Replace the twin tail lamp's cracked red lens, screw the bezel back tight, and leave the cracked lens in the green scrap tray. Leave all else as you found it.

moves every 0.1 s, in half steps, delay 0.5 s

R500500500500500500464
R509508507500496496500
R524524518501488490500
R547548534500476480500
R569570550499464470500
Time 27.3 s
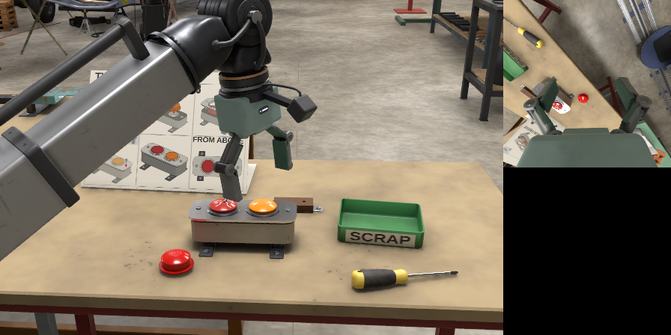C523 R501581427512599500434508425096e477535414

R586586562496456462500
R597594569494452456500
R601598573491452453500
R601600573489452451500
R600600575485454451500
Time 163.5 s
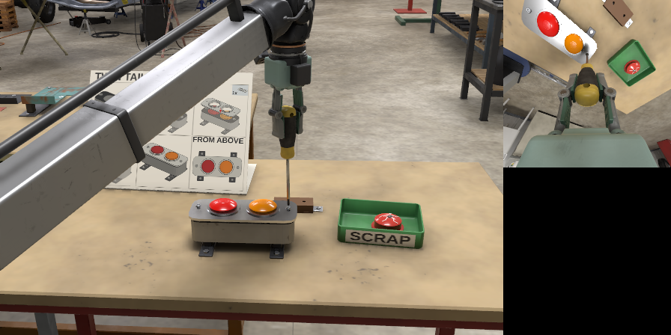C523 R516587504500600500569500572031e500538486

R504500496500344500500
R504500496500344500500
R506498495500344500500
R504498498500344500500
R506498499500344500500
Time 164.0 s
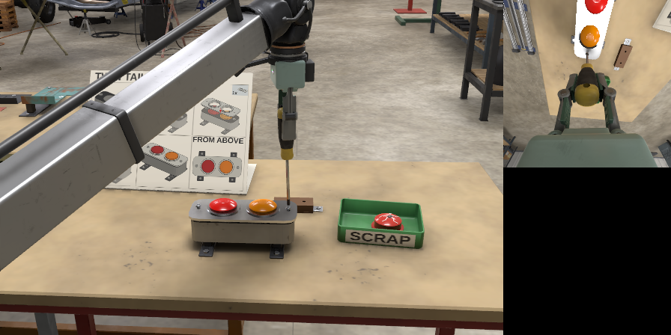C523 R515587503500600500467500595031e500538484

R506500501500344498500
R506500501500344498500
R504500502500344498500
R502500504500344500500
R502502504500352500500
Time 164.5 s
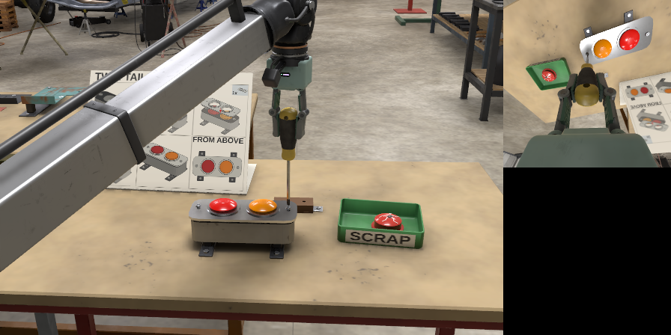C523 R516587502500600500401500515031e501538484

R502508504500394500500
R500514502500448500500
R500514500500526500500
R498508498500588500500
R498506496500632500500
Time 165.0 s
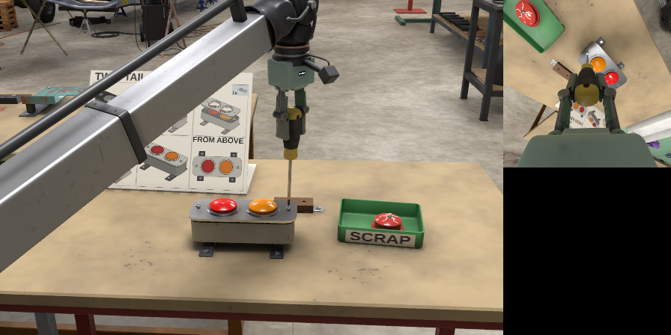C523 R517587502500600500441500419031e502538484

R496506496500650500500
R496506498500656500500
R496506498500658500500
R496506500500658500500
R494506501500658500500
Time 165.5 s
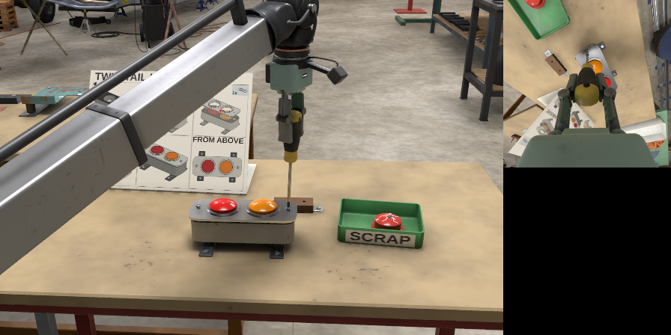C523 R517588502500600500431500428031e502539484

R496506502500658500500
R496506504500658500500
R496506504500658500500
R498506504502658500500
R499506506502658500500
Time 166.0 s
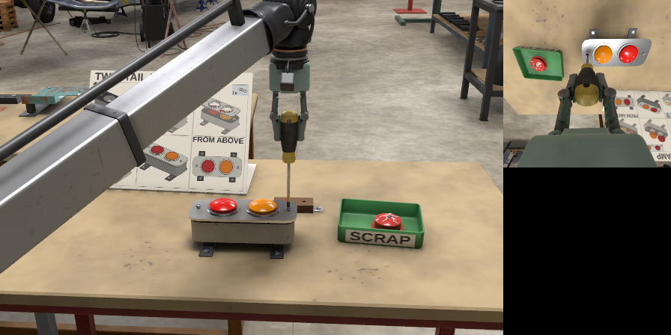C523 R516588502500600500404500528031e501539484

R501506506502658500500
R503506506500658500500
R503506506500658500500
R505506506500658500500
R504506504500658500500
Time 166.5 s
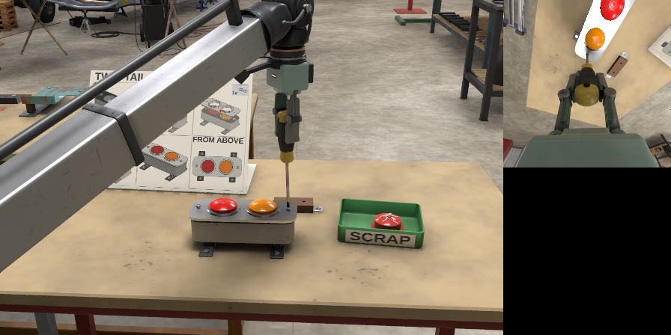C523 R515588502500600500480500598031e500539485

R506506503500656500500
R506506501500656500500
R506506501500658500500
R506506499500650500500
R504506500500610500500
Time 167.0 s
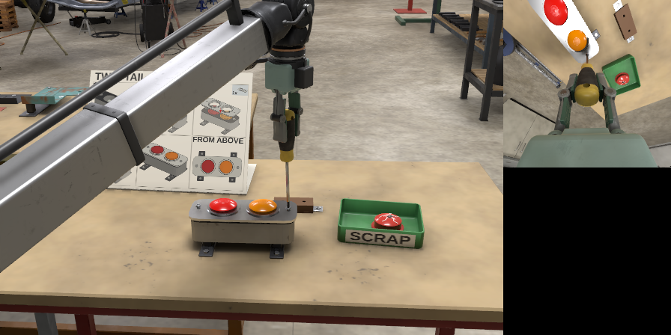C523 R516589504500600500578500563031e500539486

R504506500500562500500
hold
hold
hold
hold
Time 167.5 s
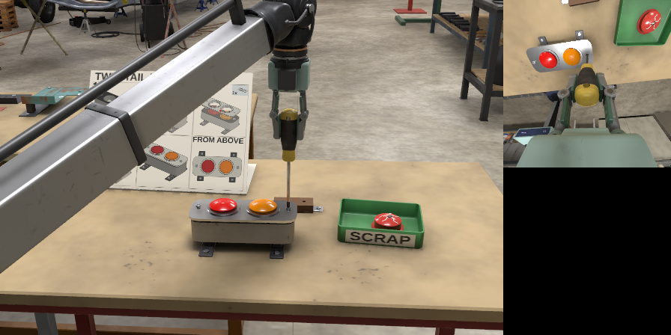C523 R517589504500600500594500466031e501539486

R500498500
R500490500500494500500
R498488500500454500500
R496490500500406500500
R494496499500368500500
R494500499500350500500
R496498496500346500500
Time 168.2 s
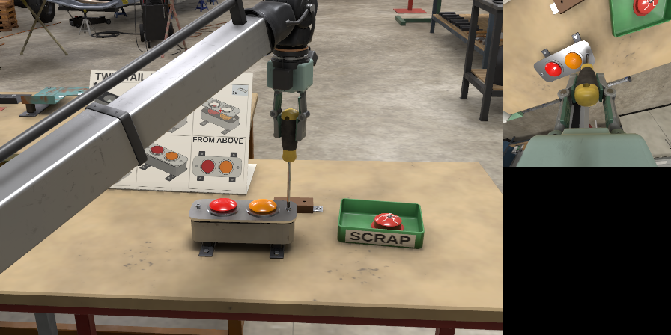C523 R517589504500600500590500456031e501539486

R496498496500344500500
R498500496500346500500
R497500494500344500500
R499500494500344500500
R499498494500344500500
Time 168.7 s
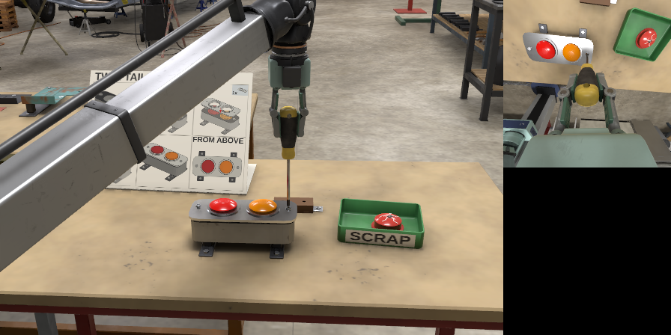C523 R516587504500600500596500527031e500538486

R501500494500344500500
R502500496500344500500
R504500496500344500500
R504500498500344500500
R504498498500346500500
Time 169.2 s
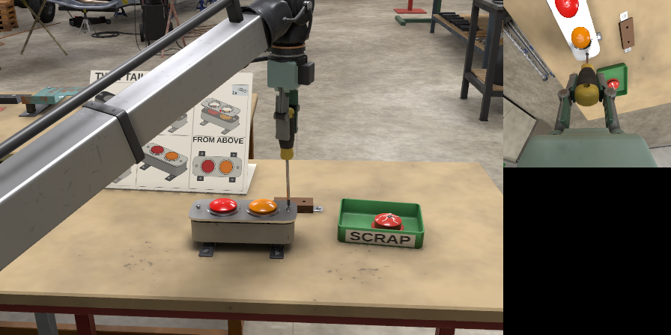C523 R515587503500600500521500598031e500538485

R504498498500346500500
R506500499500344500500
R506500499500344498500
R506500501500344498500
R504500504500344498500
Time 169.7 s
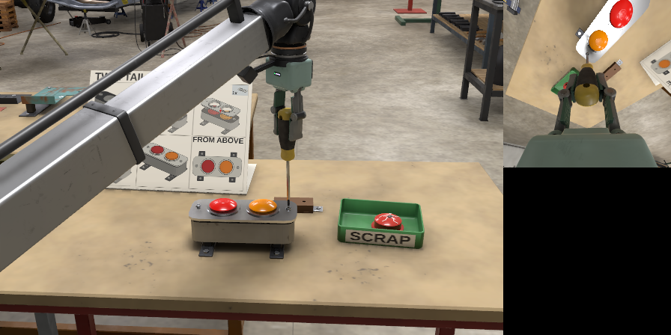C523 R516587502500600500423500564031e501538484

R502500504500344500500
R503502506500352500500
R502508504500392500500
R500514502500448500500
R500514498500526500500
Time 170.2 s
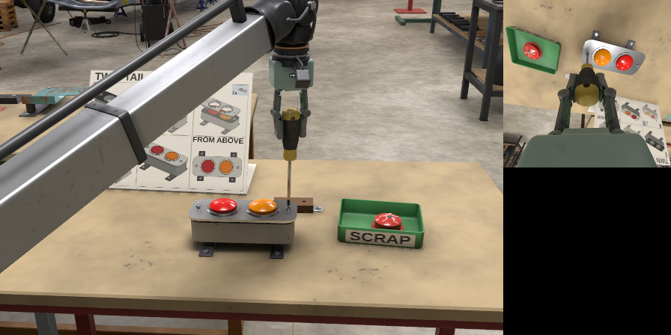C523 R517587502500600500408500461031e501538484

R498508496500590500500
R498506496500632500500
R498506496500650500500
R496506498500656500500
R496506498500656500500
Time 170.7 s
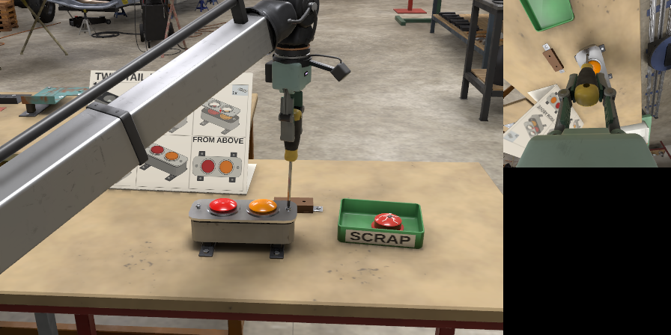C523 R518588503500600500461500408031e502539485

R494506501500658500500
R494506501500658500500
R494506503500658500500
R496506502500658500500
R496506504500658500500
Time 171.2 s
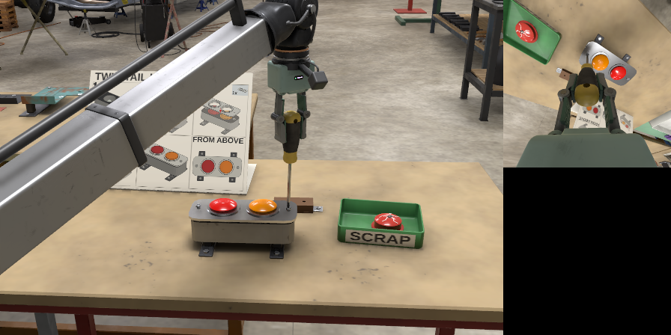C523 R517589502500600500403500474031e501539484

R498506504502658500500
R499506506500658500500
R501506506500658500500
R503506506500658500500
R503506506500658500500
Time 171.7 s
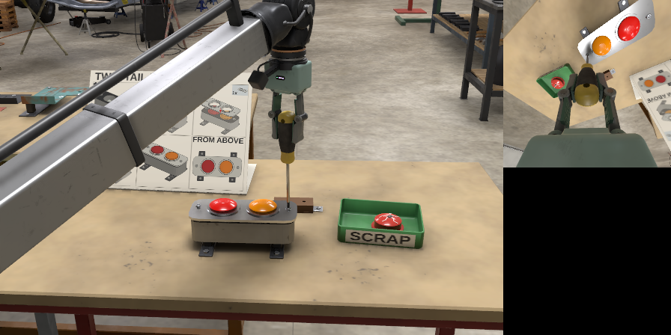C523 R516589502500600500432500573031e500539484

R504506504502658500500
R504506504500658500500
R504506504500658500500
R506506503500658500500
R506506501500658500500
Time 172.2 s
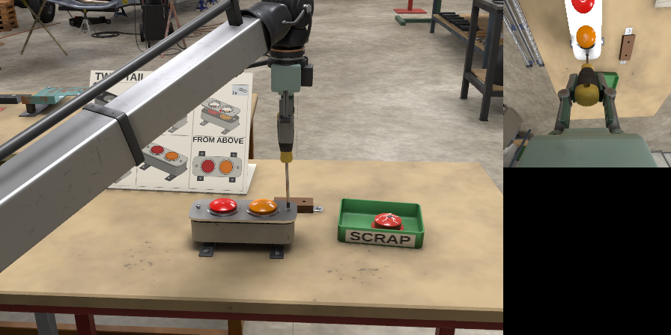C523 R515589503500600500534500594031e500539485

R506506499500650500500
R504506500500610500500
hold
hold
hold
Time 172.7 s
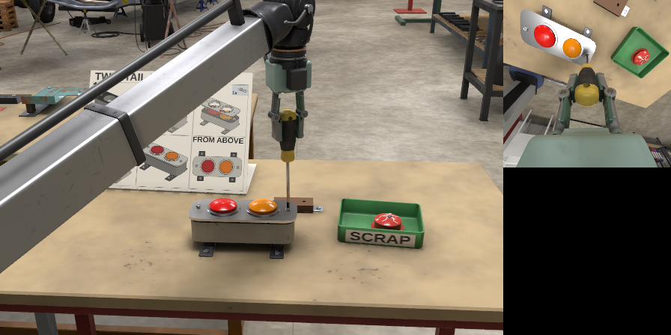C523 R516589504500600500599500513031e501539486

hold
hold
R502498500
R500490500500494500500
R500488500500454500500
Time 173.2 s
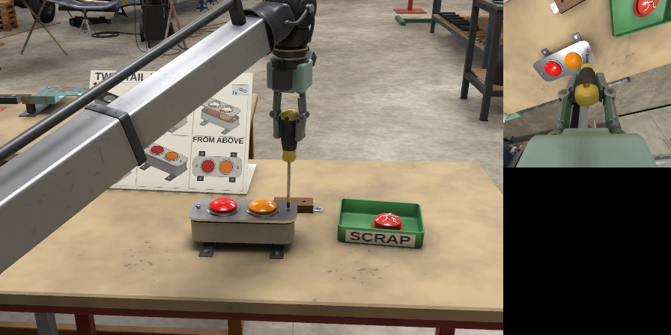C523 R517589504500600500590500457031e501539486

R496490498500406500500
R494496499500368500500
R494500499500352500500
R496498498500346500500
R496498496500344500500
R498500496500344500500
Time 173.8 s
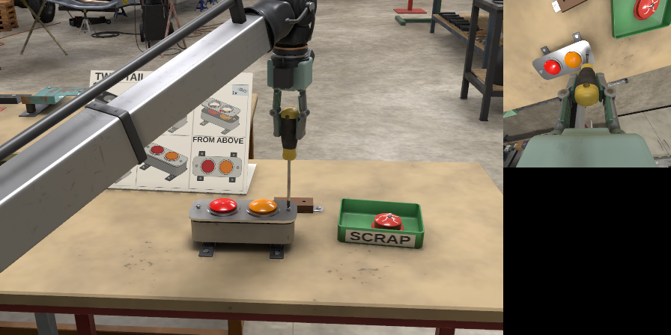C523 R517587504500600500597500475031e501538486

R497500494500344500500
R499500494500344500500
R499500494500344500500
R501500494498344500500
R501500494498344500500
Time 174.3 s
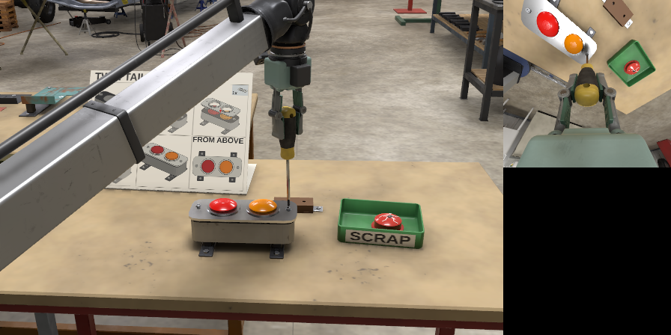C523 R516587504500600500569500573031e500538485

R504498496500344500500
R504498496500344500500
R506498497500346500500
R506500497500346500500
R506500499500344500500
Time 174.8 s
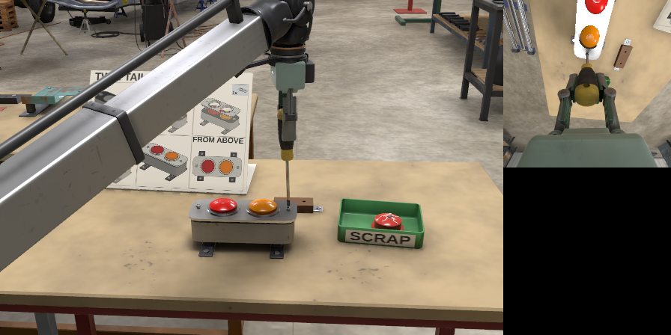C523 R516587502500600500467500594031e500538484

R506500501500344500500
R504500504500344500500
R504500504500344500500
R502500504500344500500
R502500504500352500500
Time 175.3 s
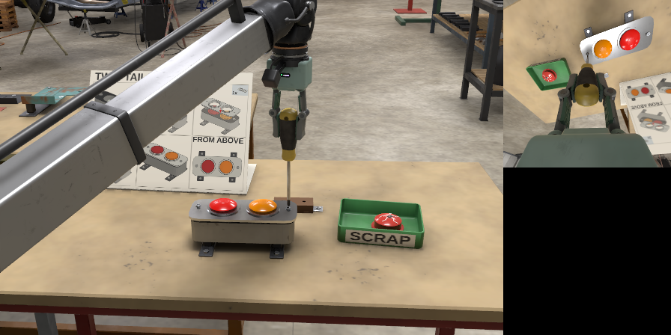C523 R517587502500600500401500515031e501538484

R502508504500392500500
R500514502500448500500
R500514500500526500500
R498508496502590500500
R498506496500632500500
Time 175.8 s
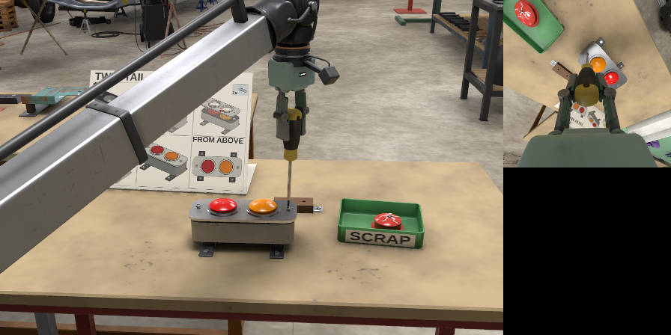C523 R517587502500600500441500419031e502538485

R496506496500650500500
R496506498500654500500
R496506498500656500500
R496506500500658500500
R496506500500658500500
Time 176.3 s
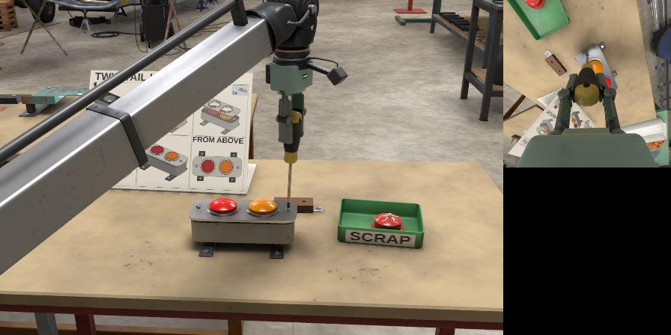C523 R517589502500600500430500428031e502540484

R494506503500658500500
R494506503500658500500
R496506504500658500500
R498506504500658500500
R498506504500658500500
